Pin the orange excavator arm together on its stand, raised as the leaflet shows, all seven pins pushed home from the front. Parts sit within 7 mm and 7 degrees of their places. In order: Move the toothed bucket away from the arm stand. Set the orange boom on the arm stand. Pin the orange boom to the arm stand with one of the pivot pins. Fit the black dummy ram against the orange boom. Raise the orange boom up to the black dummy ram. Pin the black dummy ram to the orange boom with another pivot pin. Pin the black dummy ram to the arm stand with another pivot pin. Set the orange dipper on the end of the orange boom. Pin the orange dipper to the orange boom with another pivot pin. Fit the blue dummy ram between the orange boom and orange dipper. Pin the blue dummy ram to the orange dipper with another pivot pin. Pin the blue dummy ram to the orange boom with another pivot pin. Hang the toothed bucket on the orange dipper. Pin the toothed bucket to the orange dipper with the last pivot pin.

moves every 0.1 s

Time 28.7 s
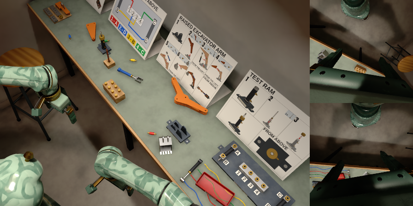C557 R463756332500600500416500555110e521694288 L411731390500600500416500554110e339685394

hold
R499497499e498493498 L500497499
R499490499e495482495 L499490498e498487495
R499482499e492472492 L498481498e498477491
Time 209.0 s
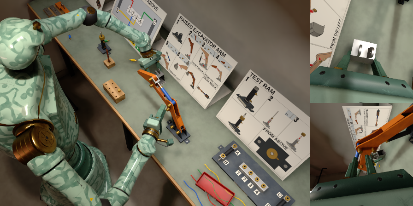C557 R507767421537506593504600492023e452752306 L499810497532587461423500437056e420724519

hold
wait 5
R491500509497498507500 L499490500
R481502518495497515500 L498481499
R471504526492497522500 L490475497
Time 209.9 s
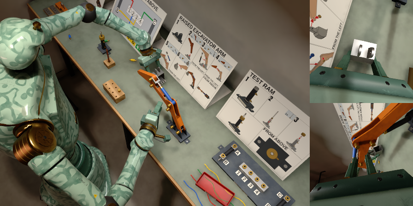C557 R501768426532515593489599487023e457747307 L498805496532587461423500436056e419721521

R464508531489497527500 L479473492498501499500
R462510533487498528500 L470476487497501497500
R461512533486500528500 L463482484496500497500
R461514533485501528500 L460484483496501497500
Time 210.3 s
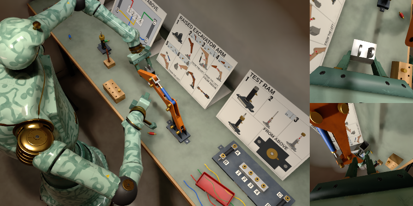C557 R485772441518544588450581470023e472732319 L484795490535584458423501437056e408711530

R462515532484502527500e523478549 L461485483496501497500
R462517531483504526500e517482553 L468488486497501498500
R461518531483505525500 L476491489497501499500
R463518530483506523500 L487494494
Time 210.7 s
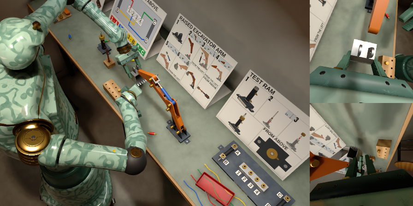C557 R468780455501568574423547458023e480725342 L472791485537581454422500438056e397707536

R464520529482507522500
R464522529481508521500
R465523527481508519500
R471519522484507515500
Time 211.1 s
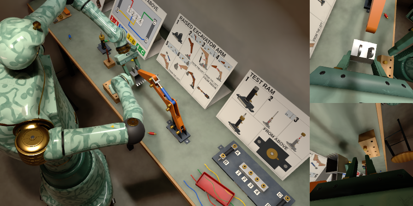C557 R453790468486584553409510460023e477722368 L472790485537581454422500438056e396707536

R479513516489506511500
R488506508494504506500
hold
hold
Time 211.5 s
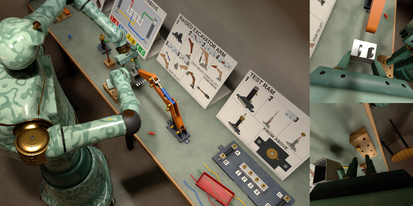C557 R449793471482587547407499464023e474723377 L472790485537581454422500438056e396707536

R500500499
R500501500
R500505500500499500500
R501509500500498500497
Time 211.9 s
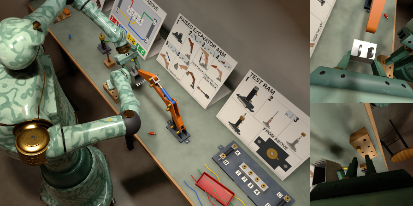C557 R449794471481587546407499463023e474724377 L472790485537581454422500438056e396707536

R501513500501498500500
R501515499501498500500
R501514499
R500511500
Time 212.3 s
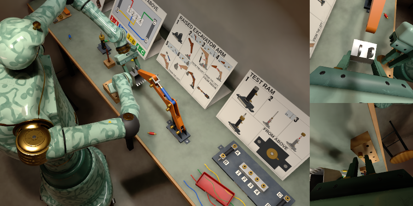C557 R450801471480586547408500461020e472729377 L472790485537581454422500438056e396707536

R499507500
hold
hold
R500499499500500500479
hold
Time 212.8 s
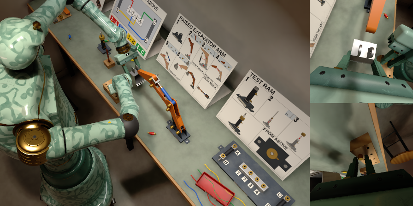C557 R450802471480586547408500461020e472730377 L472790485537581454422500438056e396707536

hold
hold
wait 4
R499490500
R499479500
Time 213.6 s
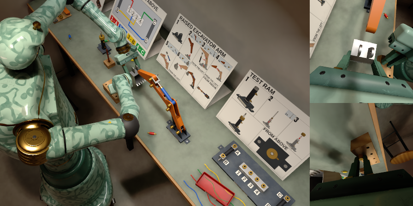C557 R450800471480586547408500461012e472729377 L472790485537581454422500438056e396707536

R500466500501499499500 L499499499
R501459499503498496500e510472495
R505469498511493487500
R508484498520488478500
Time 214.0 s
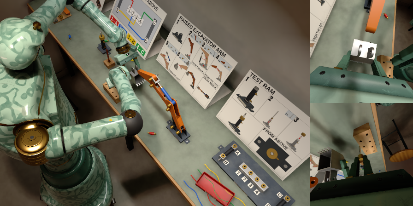C557 R451786470486584552411512457012e476720373 L472791485537581454422500438056e396707536

R509489498523487473500
R509489497522487470500
R510490497521489468500
R510490497519491467500
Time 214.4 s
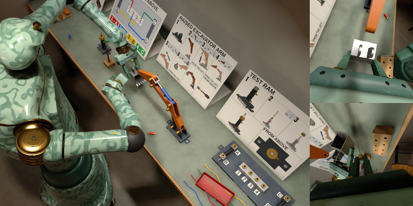C557 R454782469504567574432556452012e477729361 L472790485537581454422500438056e396707536

R510489496517494465500
R510489495516496464500
R510489494515498463500
R510489494513500463500
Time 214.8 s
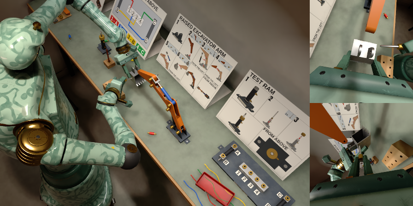C557 R459776467527534590483594469012e472744351 L472790485537581454422500438056e396707536

R507491494510502469500
R505494495507503477500
R503497497503502488500
R501500499501501496500
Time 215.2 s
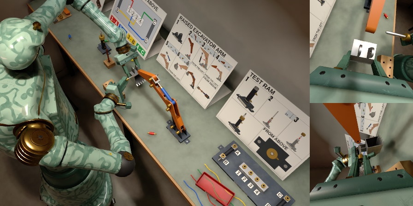C557 R462773466538513592516597480012e468751349 L472790485537581454422500438056e396707536

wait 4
R500500500
hold
R500500500
hold
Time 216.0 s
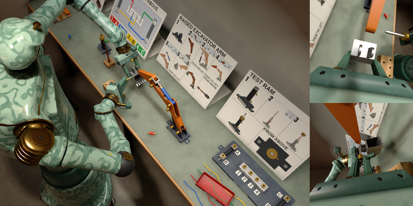C557 R462773466538512592516597480012e468751349 L472790485537581454422500438056e396707536

hold
L506495493
L511492487501500500500
L508493490
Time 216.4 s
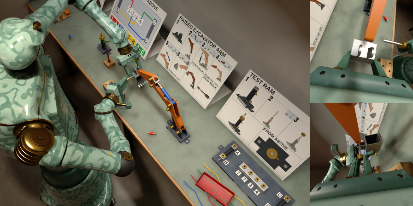C557 R462774466538512592516597480012e468751349 L475789481537581454422500438056e400706535

L502497496
hold
hold
L500499499
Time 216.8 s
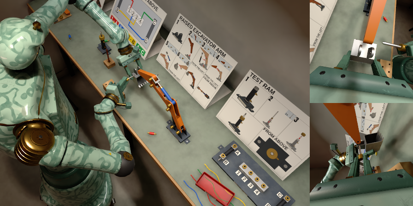C557 R462774466538513592516597480012e468751349 L475788481537581454422501438056e400705534

L501499497499501500500
L501499497
L501499498
L501498499
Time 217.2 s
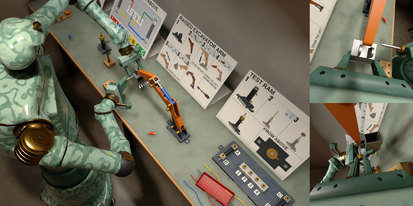C557 R462774466538513592516597480012e468751349 L476788480536581453421500438056e401706534

L501498499
L500499498
hold
L500499498
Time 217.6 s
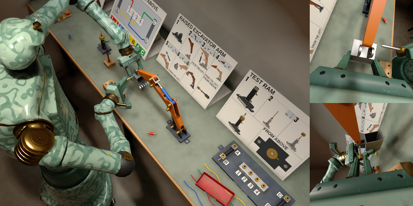C557 R462774466538513592516597480012e468751349 L476788480536581454421500438056e402706534

L501498498
hold
hold
L500499500
hold
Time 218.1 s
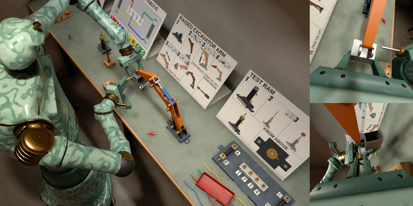C557 R462774466538513592516597480012e468751349 L476788479536581453421500438056e402705534

hold
hold
R502498502 L502499496
R504497504 L504498493501500500500
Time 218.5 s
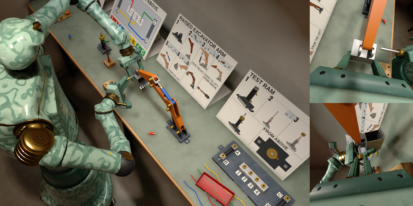C557 R463773466538512592516597480012e468751349 L477788479536581453421500438056e403705533

R503498503 L504498493
L504498494500500500500
L502498496
hold
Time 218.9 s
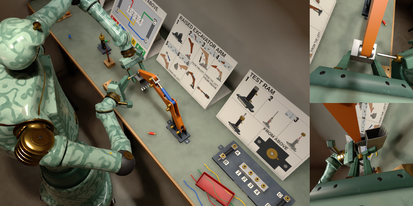C557 R463773467538513592516597480012e468750350 L479788476536581454421500438056e406704532

R499499500
hold
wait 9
R501500500500499500500 L500499500
R503500501500498501500
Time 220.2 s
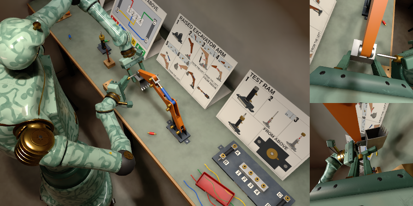C557 R464773467538513592516597480012e468750350 L479788476536581454421500438056e406704532

R506499503
R507499505
R507500506
R507499506
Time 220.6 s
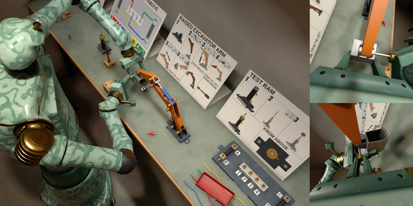C557 R467773469536513592516597480012e469749351 L479788476536581454421500438056e406704532

hold
R501499501
hold
hold
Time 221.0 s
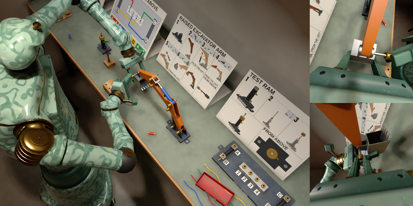C557 R468773470537513592516597480012e469749351 L479788476536581454421500438056e405705532

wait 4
R499499500
hold
hold
R504499503e503495505
R509499507
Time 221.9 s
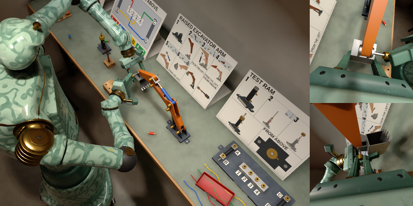C557 R469773471537513592516597480012e470748352 L479787476536581454421500438056e405705532

R510499509
R509500508
R507499506
R504499504
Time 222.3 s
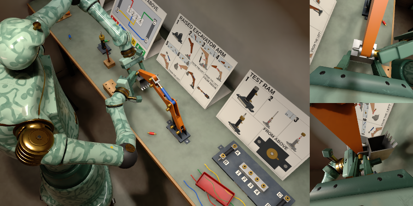C557 R473773474536513592516597480012e470746355 L479787476536581454421500438056e405705532

R502499502
R501500501500500500511 L499499499500500500500
hold
R500500500
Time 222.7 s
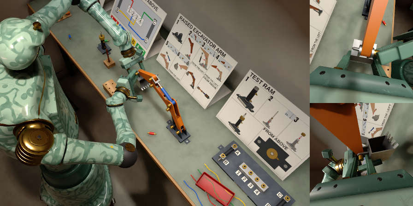C557 R473773475536513592516597480023e470746355 L479787476536581454421500438056e405705532

hold
hold
hold
R498499498
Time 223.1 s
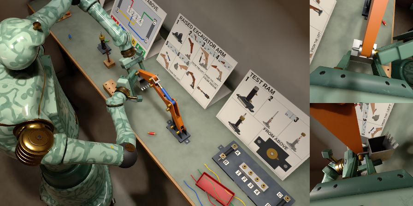C557 R473773475536513592516597480023e470746355 L479787476536581454421500438056e405704532

R489499491
R481500485
R486499489
hold
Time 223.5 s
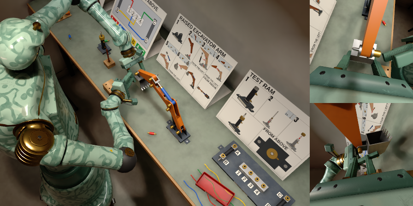C557 R468773470536513592515597480023e470748352 L478787476536581454421500438056e405704532

hold
hold
hold
hold
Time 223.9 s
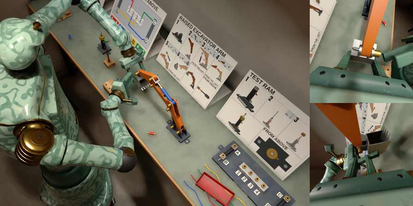C557 R468773470536513592515597480023e470748352 L479787476536581454421500438056e405704532

L499501500502500502500e507493496
L498503502504500504530
R500500499
L499501500502500501500
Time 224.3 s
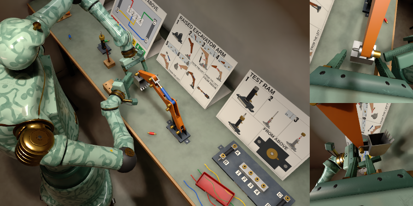C557 R468773470536513592515597480023e470748352 L478788477533584457421499438086e408702531

L499500500
R498499498 L499498501
R488496488 L496490505
R477493476e499501483 L492481509
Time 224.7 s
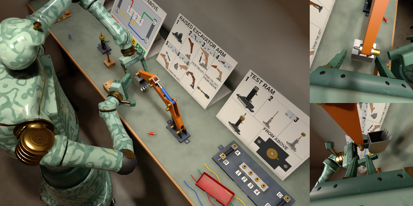C557 R465772467536513592515597480023e469749350 L477786478533584458422500438086e407701531

R471491471 L485472513
R473491473 L480467517
R483494484 L472469518
R494498495 L468474516
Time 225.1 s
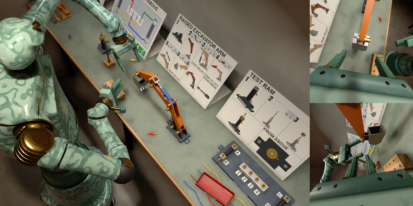C557 R456769457537513592516597480023e468750342 L467772485534584458422500438086e392696537

L471481512
L477486508e469509508
L487493504
hold
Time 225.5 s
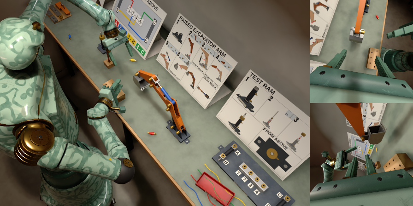C557 R456769457536513592516597480023e468750342 L459767489533584458422500438086e379698540

hold
hold
L499499500
hold
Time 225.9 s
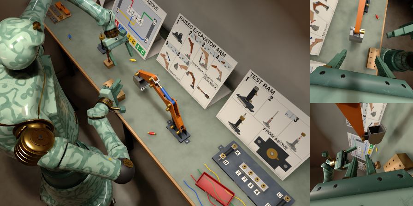C557 R456769458536513592516597480023e468750342 L459767489533584458421500438086e379698540

hold
hold
hold
hold
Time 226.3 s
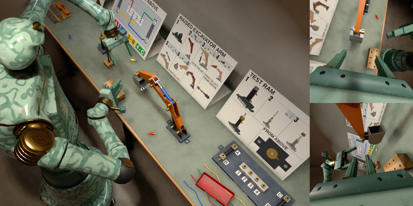C557 R456769458536513592516597480023e468750342 L459767489533584458421500438086e379698540

hold
hold
hold
hold
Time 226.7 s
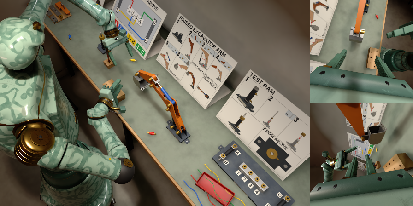C557 R456769458536513592516597480023e468750342 L459767489533584458421500438086e379698540

done
